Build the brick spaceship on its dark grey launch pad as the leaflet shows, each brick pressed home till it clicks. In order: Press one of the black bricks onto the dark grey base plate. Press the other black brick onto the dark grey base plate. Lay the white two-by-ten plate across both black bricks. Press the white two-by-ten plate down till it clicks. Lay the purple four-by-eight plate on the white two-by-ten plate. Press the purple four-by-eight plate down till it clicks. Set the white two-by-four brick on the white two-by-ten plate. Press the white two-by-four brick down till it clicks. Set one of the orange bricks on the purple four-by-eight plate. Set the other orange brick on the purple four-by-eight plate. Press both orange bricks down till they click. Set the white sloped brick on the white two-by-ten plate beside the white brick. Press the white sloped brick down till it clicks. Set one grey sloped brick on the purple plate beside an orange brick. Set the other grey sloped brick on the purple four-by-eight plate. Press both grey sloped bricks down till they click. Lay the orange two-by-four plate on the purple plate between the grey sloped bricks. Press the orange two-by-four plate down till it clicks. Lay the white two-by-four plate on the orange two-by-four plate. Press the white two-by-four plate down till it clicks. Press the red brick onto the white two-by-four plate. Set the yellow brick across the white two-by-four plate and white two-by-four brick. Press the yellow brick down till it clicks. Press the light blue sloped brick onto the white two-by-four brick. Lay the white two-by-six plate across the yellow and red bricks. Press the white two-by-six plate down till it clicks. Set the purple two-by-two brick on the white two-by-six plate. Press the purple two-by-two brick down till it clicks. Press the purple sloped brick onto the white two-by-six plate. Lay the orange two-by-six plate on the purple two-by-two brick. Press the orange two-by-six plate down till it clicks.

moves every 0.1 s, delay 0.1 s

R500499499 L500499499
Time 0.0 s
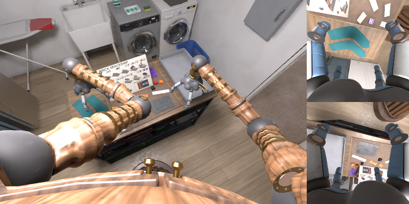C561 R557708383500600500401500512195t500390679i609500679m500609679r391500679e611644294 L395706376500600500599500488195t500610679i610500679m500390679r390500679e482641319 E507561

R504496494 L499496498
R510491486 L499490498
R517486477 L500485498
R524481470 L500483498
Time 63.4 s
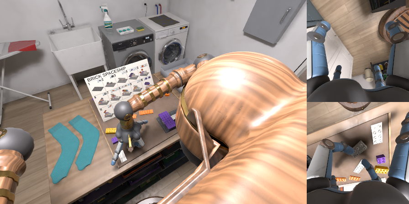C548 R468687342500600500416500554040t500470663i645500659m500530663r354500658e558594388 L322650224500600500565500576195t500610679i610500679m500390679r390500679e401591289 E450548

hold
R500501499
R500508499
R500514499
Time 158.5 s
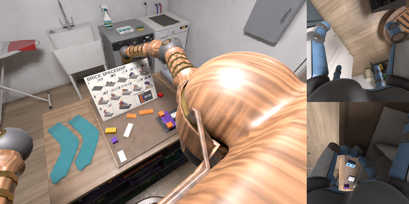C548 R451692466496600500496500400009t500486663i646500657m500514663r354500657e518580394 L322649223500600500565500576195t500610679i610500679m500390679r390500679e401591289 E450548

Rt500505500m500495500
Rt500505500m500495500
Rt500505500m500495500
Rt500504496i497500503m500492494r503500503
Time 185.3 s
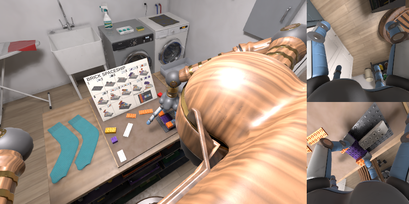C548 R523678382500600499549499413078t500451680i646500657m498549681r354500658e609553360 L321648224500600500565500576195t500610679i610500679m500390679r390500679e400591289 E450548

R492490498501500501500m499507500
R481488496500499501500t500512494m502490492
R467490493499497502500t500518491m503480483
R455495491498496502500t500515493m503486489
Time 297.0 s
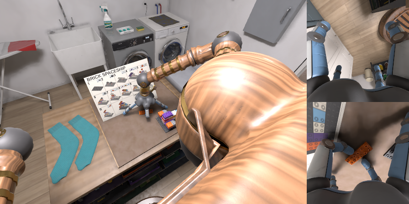C548 R485698401500600500518500402039t500471662i644500659m500530663r354500657e572570386 L322649223500600500565500576195t500610679i610500679m500390679r390500679e401591289 E450548

hold
Rt500502500i502500498m500498500
Rt500508500m500492500
Rt500511500m500488500
Rt500501500m500498499
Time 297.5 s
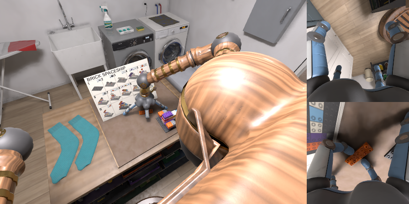C548 R485698402500600500518500402030t500476662i643500660m500525663r354500657e572570386 L322649224500600500565500576195t500610679i610500679m500390679r390500679e401591289 E450548

Rt500502498i501500499m500495496r503500503
Ri499500500r504500504
Rt500504499i499500501m500495498r505500505
Rt500504499i499500501m500494498r507500505
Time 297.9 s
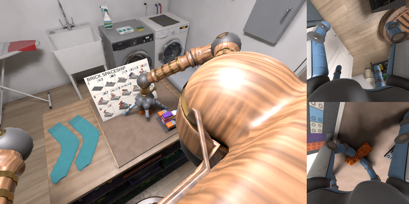C548 R485698402500600500518500402025t500477662i640500663m500522661r357500660e572570386 L322649224500600500565500576195t500610679i610500679m500390679r390500679e401591289 E450548

Rt500504498m500493497r504500503
Rt500505497i499500501m500492495r503500502
Rm500491495r505500504
hold
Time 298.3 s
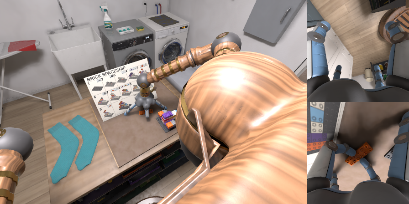C548 R485698402500600500518500402025t500478663i640500663m500522662r363500665e572570386 L322649224500600500565500576195t500610679i610500679m500390679r390500679e401591289 E450548

Rt500506496i498500502m500489494r506500504
R501498499
R502490499t500508495i498500502m500488492
R505480499500502500500i498500501m500487491r505500503
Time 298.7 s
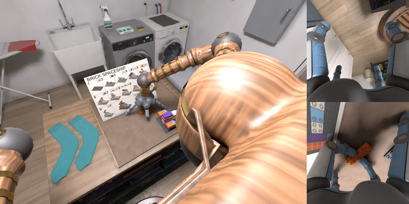C548 R486696402500600500518500402025t500478663i638500665m500522663r368500668e573569386 L322649224500600500565500576195t500610679i610500679m500390679r390500679e401591289 E450548

R513468499500506500500t500509494m500486490r505500503e512477495 Le500501500
R521460499500511500500e519471490
R524456495500518500500t500510493i502500498m500484489r504500502e524470486
R524458490500523500500e524472484
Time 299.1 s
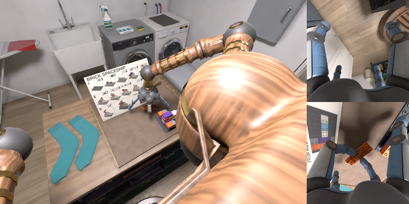C548 R494680401500600501501501400025t500478663i630500670m500522663r373500671e582556381 L322649223500600500565500576195t500610679i610500679m500390679r390500679e401591289 E450548

R523465485500527500500t500511492i504500498m500483488r503500502
R522474481499528500500t500512492i504500497m500482487r503500502
R522483479499528500500
R521490477499529500500t500513491i498500501m500481486r504500502e518492485
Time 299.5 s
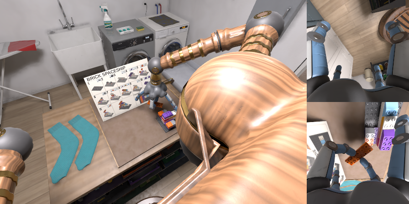C548 R503668394499600501460500409025t500478663i632500669m500522663r377500673e594548372 L322649224500600500565500576195t500610679i610500679m500390679r390500679e400591289 E450548

R521494475499529499500i495500503m500480485
R520497475499528499500t500514490i494500504m500479485r504500502
R519500476500527500500i494500504m500479484r503500502
R519504477500525500500t500514489i495500503m500478483r504500502
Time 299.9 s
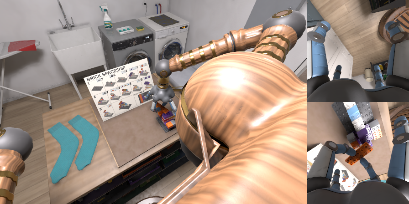C548 R512666384500600501424500435024t500478663i627500672m500522663r381500675e603547365 L321649224500600500565500576195t500610679i610500679m500390679r390500679e400591289 E450548

R514507482500519500500
R509509489499512500500
R504506494499505500500i498500501r501500500
hold
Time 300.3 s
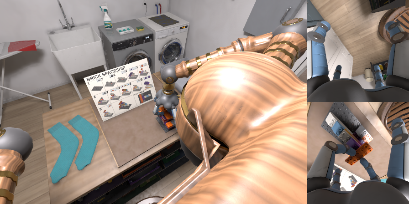C548 R516670379500600500413500451024t500478663i623500674m500522663r384500677e607550361 L321649224500600500565500576195t500610679i610500679m500390679r390500679e400591289 E450548

R499499498500500499500
hold
Ri498500501r501500500
R501499499
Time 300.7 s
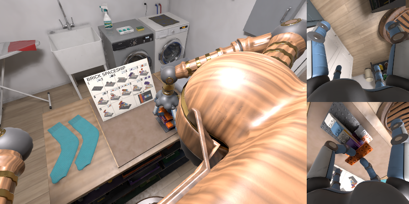C548 R516670379500600500413500452024t500478663i622500675m500522663r384500677e607550362 L321649224500600500565500576195t500610679i610500679m500390679r390500679e400591289 E450548

R501502499
R500505499
R499505499
R500502499
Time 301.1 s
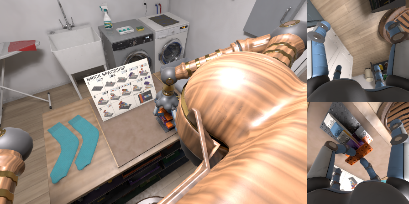C548 R516672379500600500413500451024t500478663i620500675m500522663r385500677e607552362 L321649224500600500565500576195t500610679i610500679m500390679r390500679e400591289 E450548

R500501498
R500501498
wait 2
R500500498t500513490i499500500m500479485
R500499498t500510493m500484489e497496503
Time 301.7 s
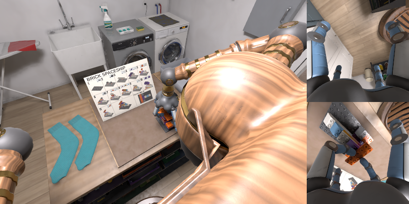C548 R516672379500600500413500451025t500478663i620500676m500522663r385500677e607552362 L321649224500600500565500576195t500610679i610500679m500390679r390500679e400591289 E450548

Rt500504498m500494497e497496503
Rt500499500i501500500m500501500
Rt500498500
Rt500497500m500503500
Rt500497500m500504500
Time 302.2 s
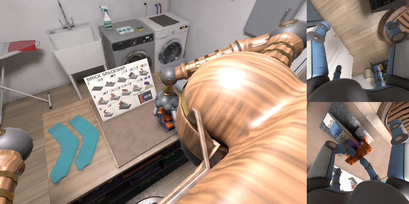C548 R516672379500600500413500451026t500477663i621500676m500523663r385500677e606551362 L321649224500600500565500576195t500610679i610500679m500390679r390500679e400591289 E450548

Rt500496500i510500494m500505500r487500494
Ri518500488r483500491
Ri518500487r479500488
Ri514500490r482500488
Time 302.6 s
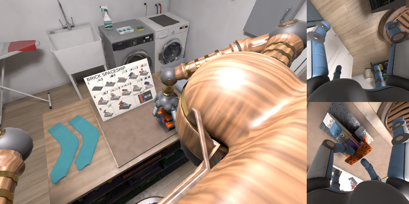C548 R516672379500600500413500451035t500472663i632500668m500527663r372500670e606551362 L321649224500600500565500576195t500610679i610500679m500390679r390500679e400591289 E450548

R500498499i510500492r488500491
R500493499r492500494
R500489498t500503500i503500497m500497500r495500496
R500491498t500506500i503500497m500495500
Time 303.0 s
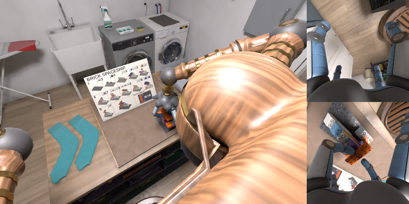C548 R516671379500600500413500451036t500472663i643500661m500528663r356500659e606549362 L321649224500600500565500576195t500610679i610500679m500390679r390500679e400591289 E450548

R500496499m500495500
R500498499t500505500m500495500
Rt500505500m500495500
R500498499t500505500m500495500
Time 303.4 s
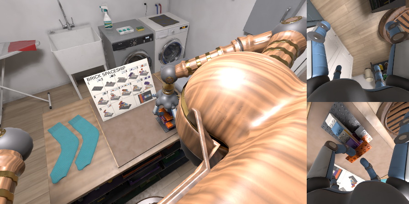C548 R516669379500600500413500451023t500479663i642500661m500522663r354500658e606549362 L321649224500600500565500576195t500610679i610500679m500390679r390500679e400591289 E450548

Rt500506500m500495500
R501498498t500506500m500495500
Rt500506500m500495500
R500498499t500506500m500494500
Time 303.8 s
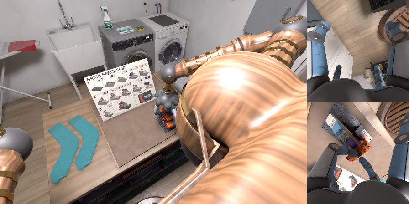C548 R517669379500600500413500451010t500487663i642500661m500516663r354500658e607548361 L321649224500600500565500576195t500610679i610500679m500390679r390500679e400591289 E450548

Rt500506499m500494499
Rt500505499m500494499
Rm500494500
R500502498t500501499m500498498
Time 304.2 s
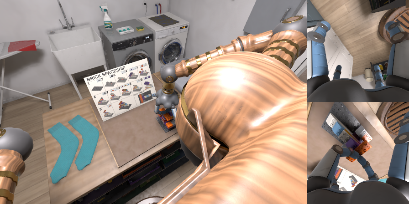C548 R516668379500600500413500451000t500493663i642500661m500510663r354500658e606548362 L321649224500600500565500576195t500610679i610500679m500390679r390500679e400591289 E450548

R500506498t500503498i500499500m500496497r504500503
R500507498i498500501r506500505
R500507499i497500502r505500504
R500506499i499500501r501500501
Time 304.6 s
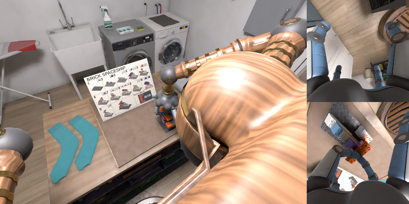C548 R516671379500600500413500451000t500494662i638500664m500509662r362500664e606551362 L321649224500600500565500576195t500610679i610500679m500390679r390500679e400591289 E450548

R501507499t500507495m500490493
R501507499t500511491i501500499m500483486r500500499
R501507499t500513490i497500502m500480484r503500502
Ri494500504r506500504
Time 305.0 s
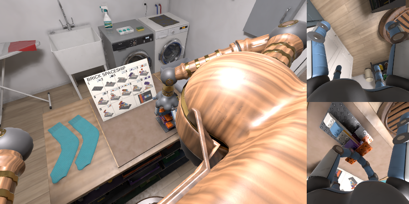C548 R516672379500600500413500451000t500495660i637500666m500508660r364500666e606552363 L321649224500600500565500576195t500610679i610500679m500390679r390500679e400591290 E450548

Ri492500505r508500505
Ri492500505r508500505
Ri492500505r508500505
Ri492500504r508500505
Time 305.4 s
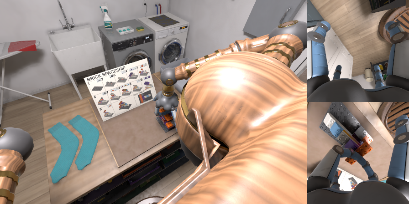C548 R516672380500600500413500451000t500495660i628500671m500508660r372500671e606552363 L321649224500600500565500576195t500610679i610500679m500390679r390500679e401591290 E450548

R501500499i494500503r507500504
R500494498t500511492m500481486
R498486497t500499500i506500497m500495498r496500497
R494477494t500474513i516500490m500525512r485500491
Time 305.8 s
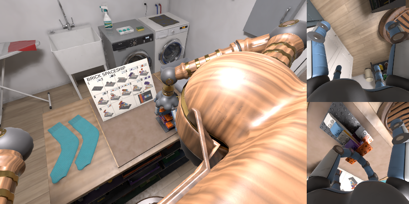C548 R516671379500600500413500451000t500495662i621500675m500508661r379500675e606550362 L321649224500600500565500576195t500610679i610500679m500390679r390500679e400591289 E450548

R486470489t500449517i521500486m500549517r478500485
R478466484t500456513i518500486m500548515r481500486e486480509
R474464482t500474505m500531506e483478511
R473463482t500490501m500513501r494500495e481478511
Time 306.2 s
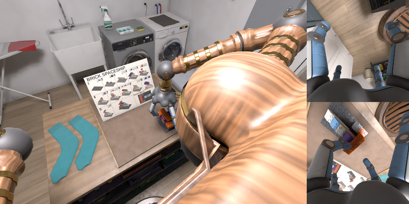C548 R509657374500600500413501452085t500448678i643500661m500552678r358500661e601541364 L321649224500600500565500576195t500610679i610500679m500390679r390500679e400591289 E450548

R474463482t500496499i505500496e481479510
R476465483t500497499i505500496e482481509
R481472486500500501500t500498500e485484506
R486481490e489490505
